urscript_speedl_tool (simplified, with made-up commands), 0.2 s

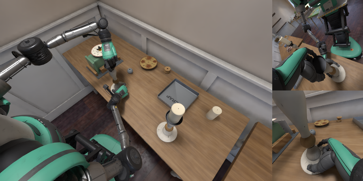R -192 767 512, -41 69 60, 81 -2 58, 53, tips 25 2 125, 20 96 125, 6 44 64, -10 42 57, -22 41 52. L -199 538 523, -1 100 -1, -18 1 98, 41, tips 16 -8 124, 16 -83 125, 7 -45 63, -10 -43 56, -22 -42 51. Base. Camera 794, -7 84 53, 100 8 0

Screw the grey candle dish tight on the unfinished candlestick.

right: speedl(in_tool([0.000, 0.000, 0.000, 0.00, 0.00, 0.00]), a=5)
right: rq_move(154)
right: set_thumb([0.000, 0.012, 0.000])
right: set_index([0.000, -0.013, 0.000])
right: set_middle([0.000, 0.000, 0.000])
right: set_ring([0.001, 0.006, -0.006])
right: set_little([-0.003, 0.005, -0.003])
left: speedl(in_tool([0.001, 0.001, 0.002, -0.01, 0.01, -0.13]), a=5)
left: rq_move(184)
left: set_thumb([0.009, 0.041, 0.001])
left: set_index([-0.005, -0.038, 0.004])
left: set_middle([0.000, 0.000, 0.000])
left: set_ring([0.000, 0.000, 0.000])
left: set_little([0.000, 0.000, 0.000])
set_base([0.000, 0.000, 0.00])
